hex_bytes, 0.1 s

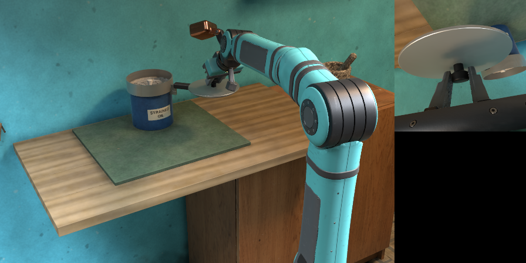R 28 612 1596, -30 70 65, -90 0 -43, 27. Base. Camera 827, -2 44 90, 100 4 0

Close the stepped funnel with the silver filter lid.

73388B876800800800FFE800800800
